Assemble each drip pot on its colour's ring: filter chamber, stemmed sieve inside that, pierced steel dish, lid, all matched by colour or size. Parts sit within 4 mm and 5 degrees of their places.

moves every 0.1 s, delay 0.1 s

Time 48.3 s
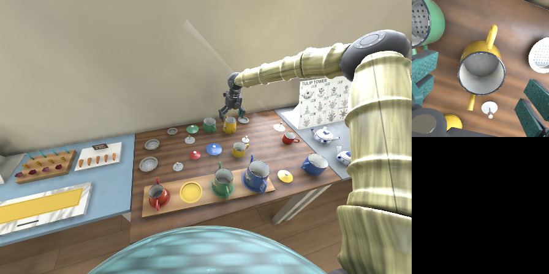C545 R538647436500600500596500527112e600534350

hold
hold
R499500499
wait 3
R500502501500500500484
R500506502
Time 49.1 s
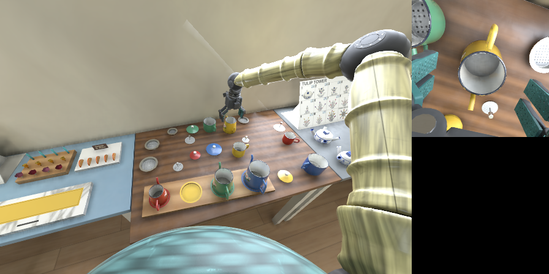C545 R538647436500600500596500527112e600534350

R500511502
R500515502
R500512501
R499507500
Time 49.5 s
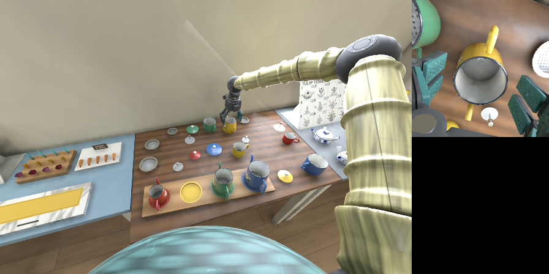C545 R538653437500600499596500527096e599537351

hold
R500500500
R500500500501500500460
R500500500501500500460
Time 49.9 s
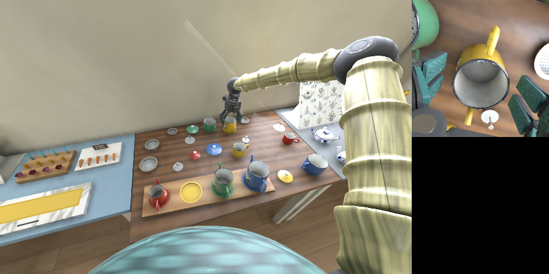C545 R538654437500600500596500527093e599537352

R500499500500500500460
R500499500500500500460
R500500500500500500490
R500500500500500500490
R500500500500500500490
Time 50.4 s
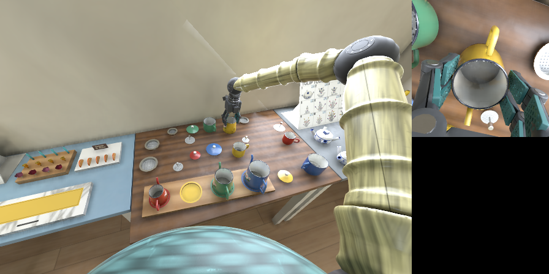C545 R538654437500600500596500527069e599537352

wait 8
R500499500
R500496499500499500500
R498489496500497500500
R496482493500494500500
R493477487500490500500e508488492
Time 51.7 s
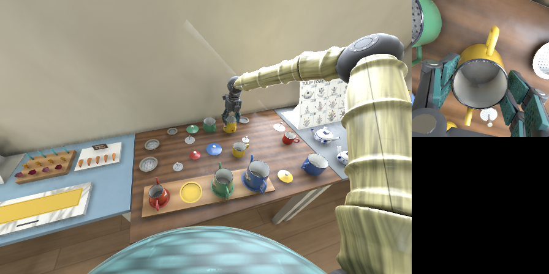C545 R538650436500600500595500532069e600534350

R490475482500486500500e510487491
R489475479500483500500e509485490
R488477477499482500500e509486490
R487483475499482500500
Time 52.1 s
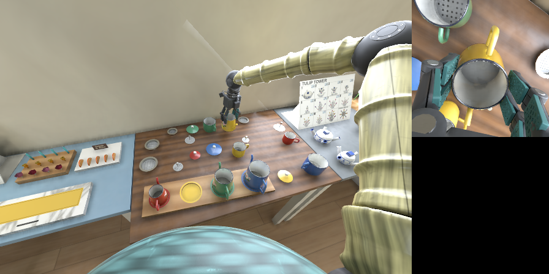C545 R533639427500600500584500554069e604527346

R487489476499481500500
R488495476499481500500
R488498476500481500500e506498496
R488499476500481500500e506500497
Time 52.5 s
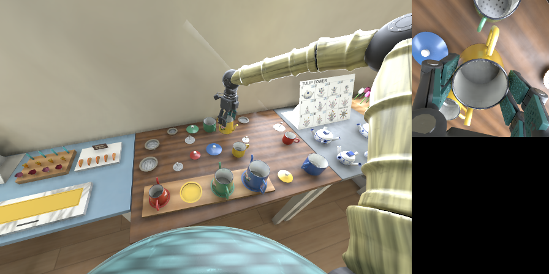C545 R527636416500600500565500576069e607524343

R488499476500481500500e505499497
R488500476499481500500
R487500476499481500500
R487499476500482500500
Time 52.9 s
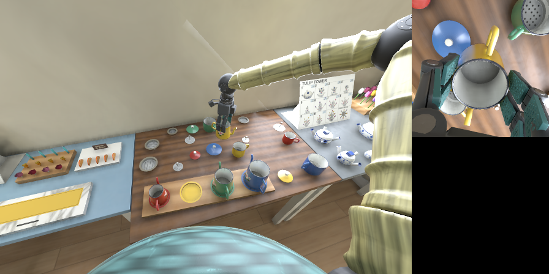C545 R522636406500600500539500592069e608524342

R488499476500482500500e503501499
R488499476499481500500
R488500476499481500500
R488499476500481500500
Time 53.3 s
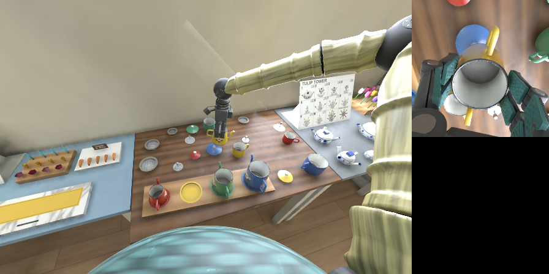C545 R517636395500600500511500599069e608523341

R487499476500481500500
R488499476500481500500e501502500
R488500476499481500500
R488500476499482501500
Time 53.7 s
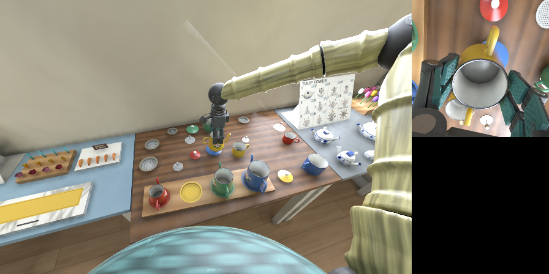C545 R511636384500600500482500598069e608523341

R487499476500482500500
R488499476500481500500
R488499476499481500500e498502502
R488500476499481500500e498503503
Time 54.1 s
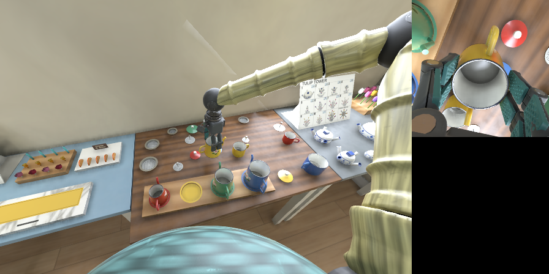C545 R506636374500600500454500589069e607522342

R488500476500481500500e495501503
R487499476500481500500e494500503
R487499475499481500500
R488499476499481500500
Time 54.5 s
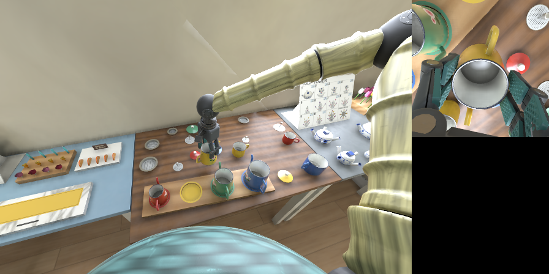C545 R500636363500600500430500572069e604522343

R488500477500482500500
R488500476500482500500e493502504
R487501476500481500500
R488503476499481501500
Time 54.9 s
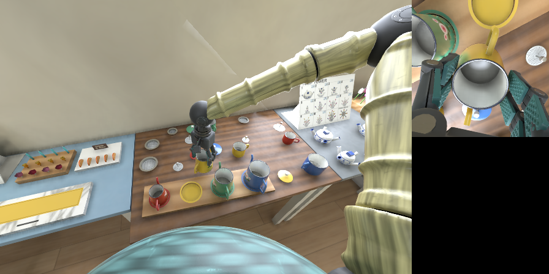C545 R495636353501600500413500548069e600522345

R488505476499481501500
R488508476500481500500e486505508
R488510476500481500500e484506509
R488511476500482500500e483506509
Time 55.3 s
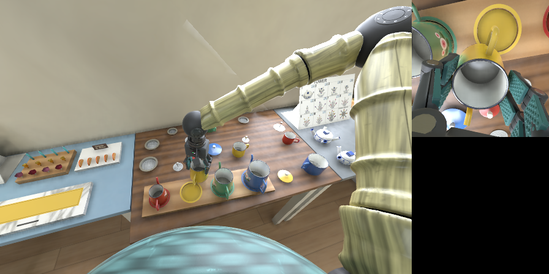C545 R490640342500600500402500521069e594524348

R488511476500482500500e482507509
R488510476499482500500e482507508
R488509478499482500500e482506508
R491507482500485500500
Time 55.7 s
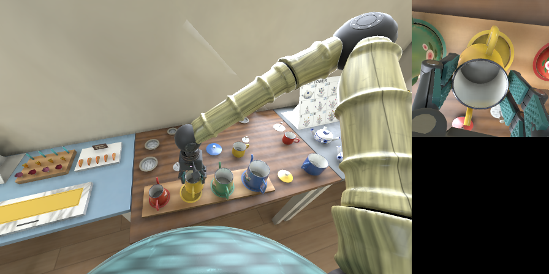C545 R484645332500600500400500493069e586527352

R493506486500489500500
R496504491500494500500
R498501496500497500500
hold
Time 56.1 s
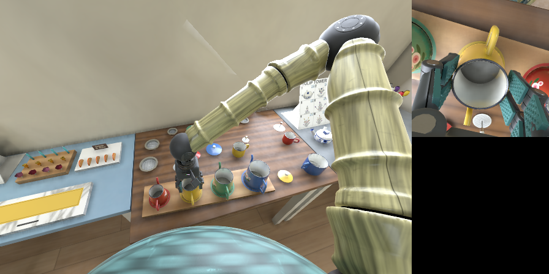C545 R482647328500600500402500481069e581527354

hold
hold
R499501503
R498503505
R499507504
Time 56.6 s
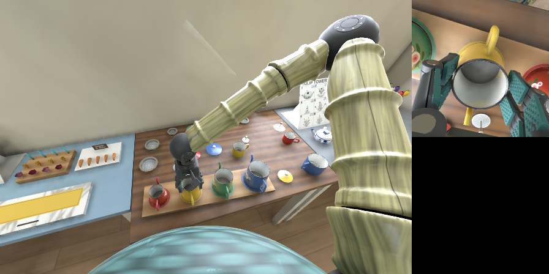C545 R482647329500600500402500481069e581528354

R500509501e500510504
R500507500e500508503
R500504500e499503501
Re499500500
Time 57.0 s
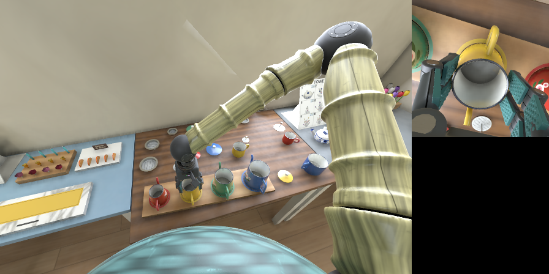C545 R482650329500600500402500481069e581530355

hold
hold
hold
R500502500500500500515
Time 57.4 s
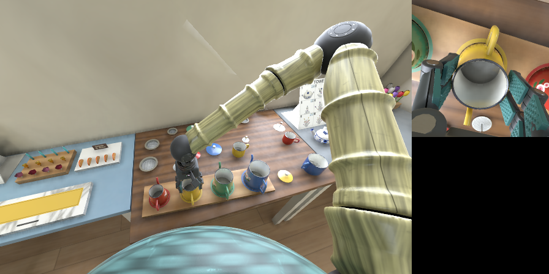C545 R482650329500600500402500481069e581530355

hold
hold
hold
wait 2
R499496499
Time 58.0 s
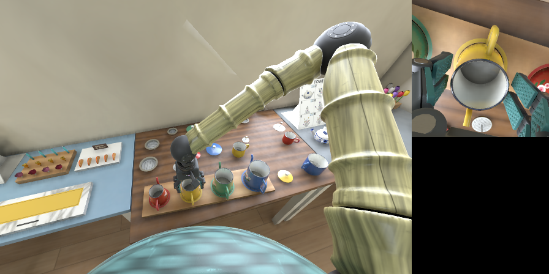C545 R482651330500600500402500481084e581531355

R499490499
R500481500
R501475501e511486492
R504478504500502500500
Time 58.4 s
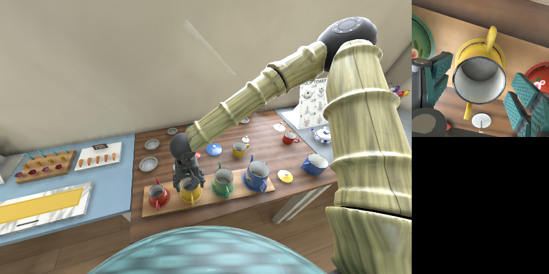C545 R482645329500600500402500481084e583526352

R508486507500506500512
R514492514500510500500
R520497520500513500500e528501492
R526500524500516500500
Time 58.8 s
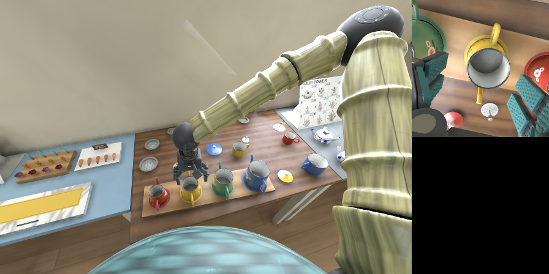C545 R487639334500600500400500492096e593524349

R529501526500518500500
R528500527500519500500e532502488
R528499526500519500500e530502487
R529500527500519499500e528501487
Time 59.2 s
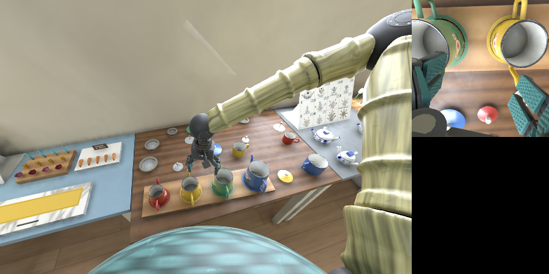C545 R499640346499600500402500520096e607525343

R529500527500518499500e526504488
R528500527501518500500e525503487
R529500527501519500500e523503487
R529499527500519499500e522503488
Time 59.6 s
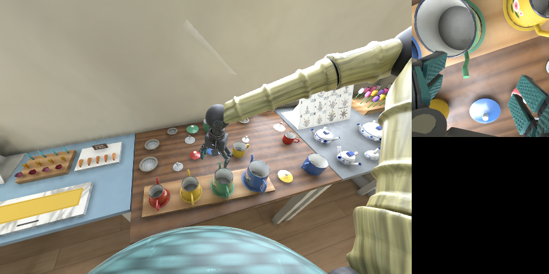C545 R512640357499600500412499547096e619526337

R529500527500519499500e520503488
R528502527501518500500e518503489
R528504527501518500500e515505491
R528508527500519499500e514507493
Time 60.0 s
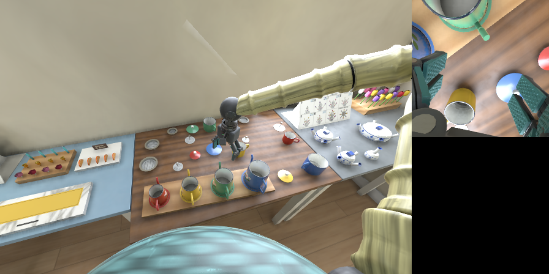C545 R526640370499600500429500571096e627528332

R528513526500519499500e512510495
R528517526501518500500
R527518525501517500500
R522516521500514499500
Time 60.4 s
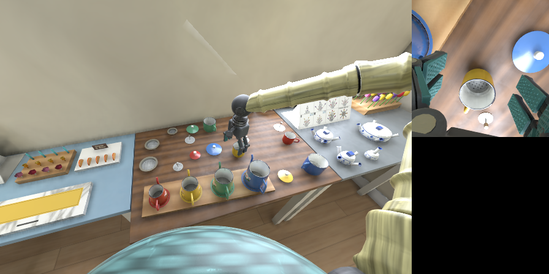C545 R538646381499600500452500588096e632533330

R516512516500511499500
R509508509501507500500
R504503504501503500500e503506500
Re502503500
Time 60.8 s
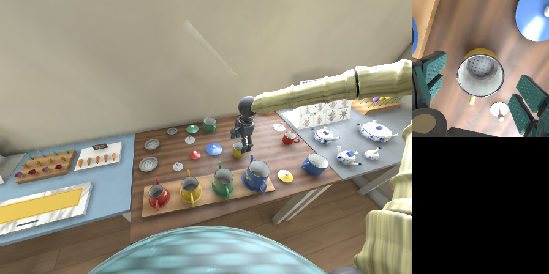C545 R545651387500600500466500594096e633535330

R500500500
hold
hold
hold
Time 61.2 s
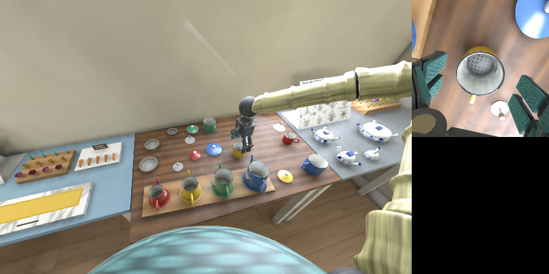C545 R545652387500600500466500594096e633536330

hold
R499502500
R498506500500498500500
R498511499
R499515499
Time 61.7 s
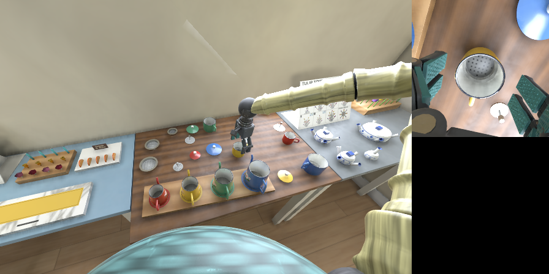C545 R545654387500600500464500593096e632537332

R499512500
R499507500
R500503500
hold
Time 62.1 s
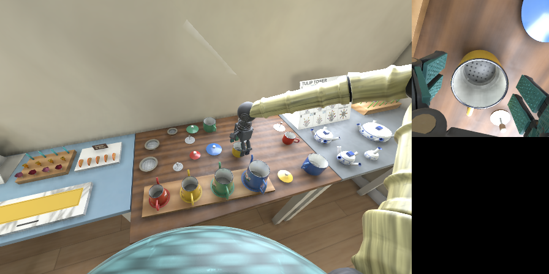C545 R544658387500600500464500593096e632538333

hold
R499500500500499499460
R499500500500499499460
R500499500500500500460
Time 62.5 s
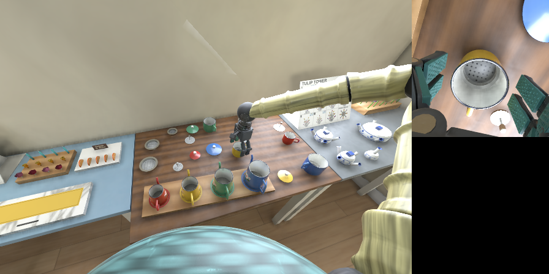C545 R544658387501600500463500593079e631538333

R500499499500501500460
R500500499500500500490
R499500500500500500490
R499499500500500500490
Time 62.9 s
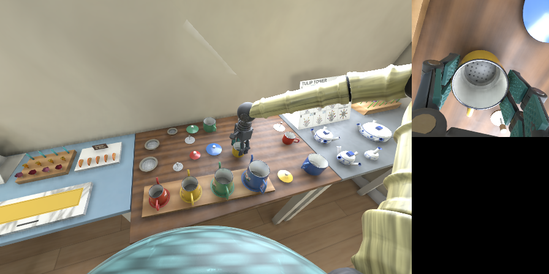C545 R544658387500600500464500593067e631538333

hold
hold
R500500500
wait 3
R500498500e502502499
R499495499e503501498
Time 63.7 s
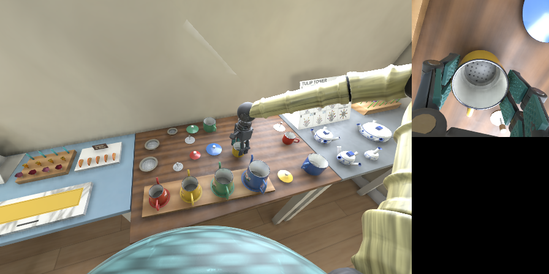C545 R544658387500600500463500593067e631538333

R497489497500502500500
R493483494500505500500
R488478490500509500500
R484474486500512500500e496484496
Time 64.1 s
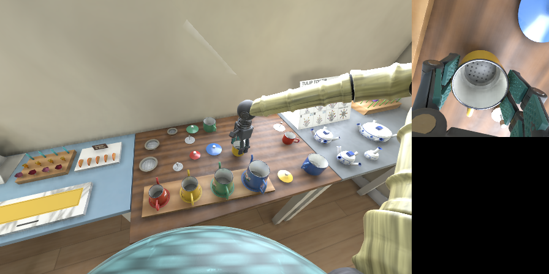C545 R542653385500600500469500595067e631534331

R481473483500515500500e495483496
R478473480500517500500e492481497
R477474479499518500500e490480498
R477474480499518500500e488479498
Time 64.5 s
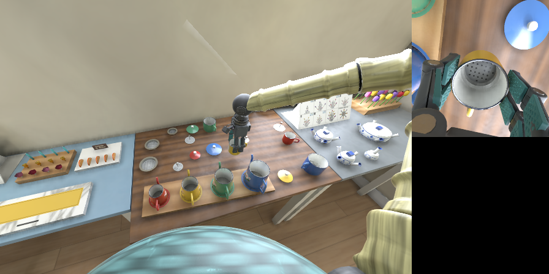C545 R534641378500600501492499600067e628525330

R477474480500518500500e488479498
R478475480500518500500e486480498
R478480479499518500500e485480499
R477485480499518500500e483483501
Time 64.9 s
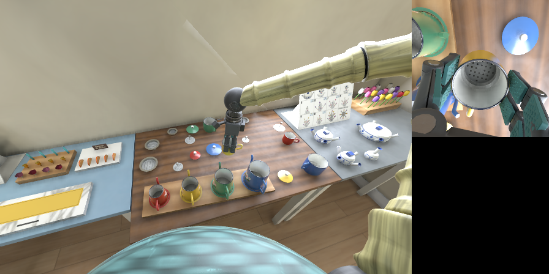C545 R524630369500600500520500598067e622516329

R477491480500517500500e481485503
R477496480500517500500e480486504
R477499479500518500500e478487505
R477500480500518500500
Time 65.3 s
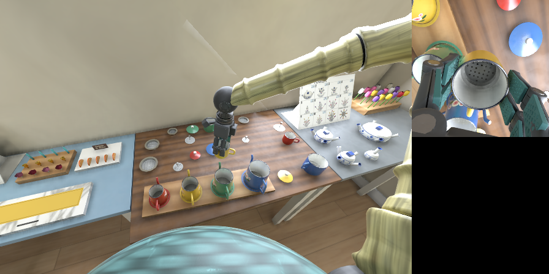C545 R514627360501600500546500589067e612509331

R478500480500518500500
R478500480500518501500
R478500479500518501500
R478500479499518500500e474488504
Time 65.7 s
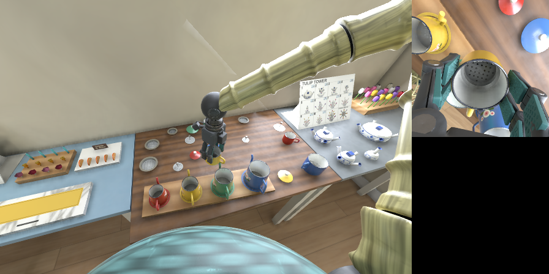C545 R504627351500600500569500572067e601502332

R477500480499518500500e473489504
R477501480500518500500e471488502
R477503480500517500500e469488502
R477505479500517501500e468488502
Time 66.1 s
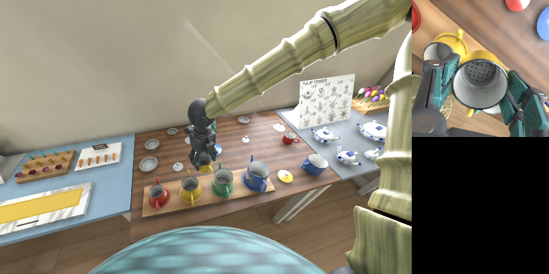C545 R494628342501600500586499551067e587497334

R478506480500517501500e467489501
R480507482500516500500e467491500
R484507485500514500500e472493500
R488505489500510500500
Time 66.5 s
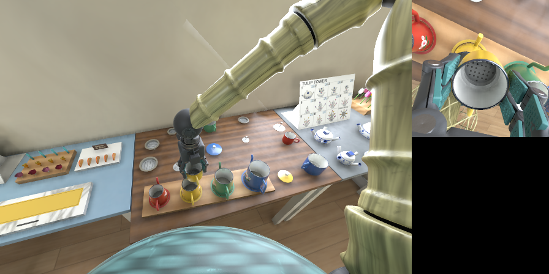C545 R485631334501600500596500527067e572492334

R493503493500506500500
R496501496500503501500
hold
R500500500
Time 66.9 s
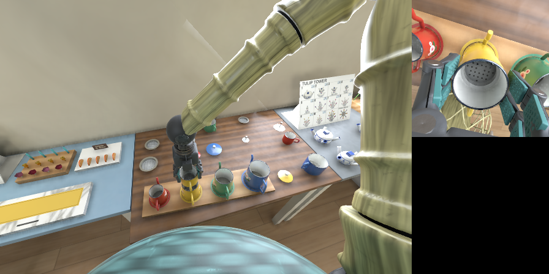C545 R482632331500600500598500519067e568491334

hold
hold
R500502497
R501505495
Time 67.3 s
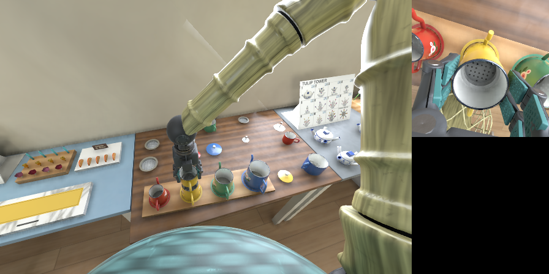C545 R482633330500600500598500519067e568491334

R500510496
R500513498
R500511500
R500507500e498505505
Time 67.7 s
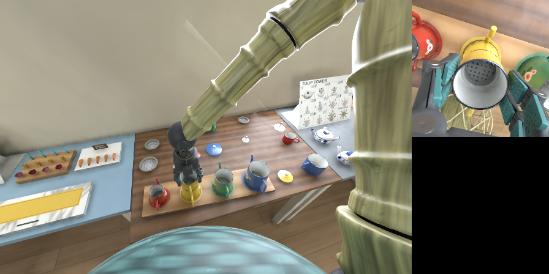C545 R482637329500600500598500519067e564492335

Re500504503
hold
hold
hold
R500501500500500500517
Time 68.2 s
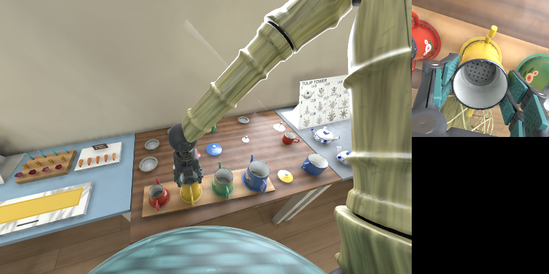C545 R482638329500600500598500519067e565493336

hold
hold
hold
hold
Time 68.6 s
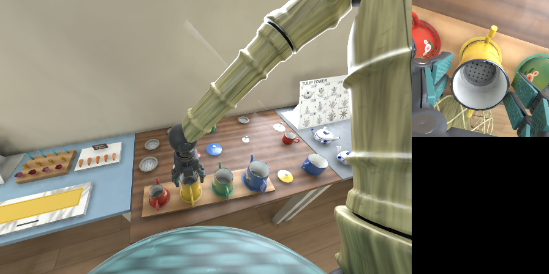C545 R482638329500600500598500519085e564493336

hold
R500495501
R500490502
R501483507
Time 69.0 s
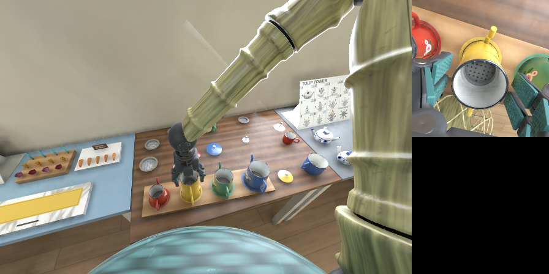C545 R482636330500600500598500519085e566493335

R503479514500499499522
R506483526500497500500e526506500
R508491537500495500500e527514507
R510498546499495500500e523518509
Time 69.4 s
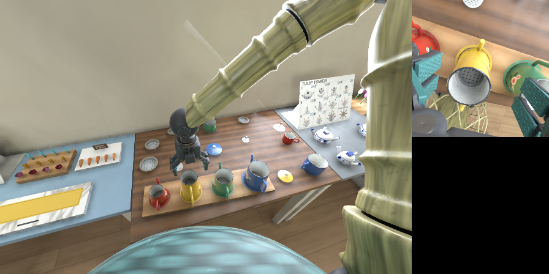C545 R484629341500600500597500524107e576494335

R510500551500495500500e520519509
R510500552501495500500e518519509
R511499551501495500500e515518509
R511500552501495499500e513519510
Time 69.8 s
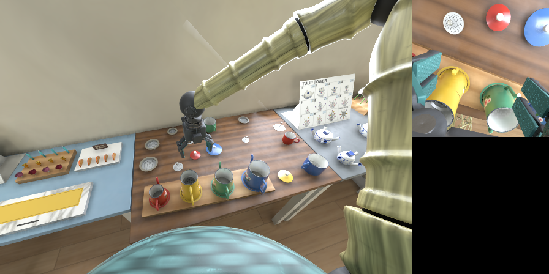C545 R489629363500600499595501531107e585503339

R511500553501494499500
R510500552501494500500
R510500551501495500500e506519510
R510500551501495500500e504521511
